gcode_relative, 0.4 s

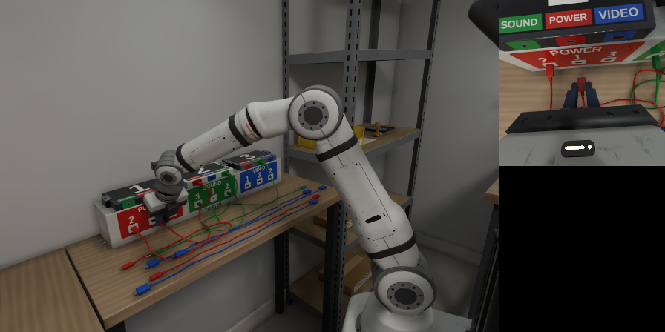R 696 41 67, 48 -20 -85, -37 -93 1, 15. Camera 94 611 481, 44 -84 -31, -89 -45 -5

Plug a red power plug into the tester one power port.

G91 G1 X12.0 Y-1.0 Z-8.8 A0.0 B0.0 C0.0 S0.0
